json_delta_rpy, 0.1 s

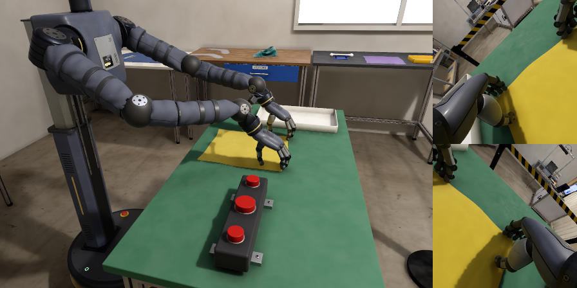R 727 -128 15, 2 0 -100, 100 3 2, 52, tips 14 17 124, 21 84 126, 4 85 125, -12 85 122, -27 86 109. L 755 91 15, 2 0 -100, -97 26 -2, 53, tips 14 -16 124, 21 -85 126, 4 -85 126, -12 -85 122, -27 -86 109. Base. Camera 717 -1027 542, -17 87 -46, 98 18 -3

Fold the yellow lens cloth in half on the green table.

{"right": {"grip": 0.47, "thumb": {"thumb_x": -0.4, "thumb_y": 7.3, "thumb_z": -0.1}, "index": {"index_x": 0.0, "index_y": -1.4, "index_z": 0.0}, "ring": {"ring_x": 0.0, "ring_y": -2.9, "ring_z": 0.0}, "little": {"little_x": 0.0, "little_y": -2.5, "little_z": 0.0}}, "left": {"grip": 0.48, "thumb": {"thumb_x": -0.5, "thumb_y": -6.0, "thumb_z": -0.3}, "index": {"index_x": 0.0, "index_y": 5.1, "index_z": 0.0}, "middle": {"middle_x": 0.0, "middle_y": 4.5, "middle_z": 0.0}, "ring": {"ring_x": 0.0, "ring_y": 2.6, "ring_z": 0.0}, "little": {"little_x": 0.0, "little_y": 3.5, "little_z": 0.0}}}
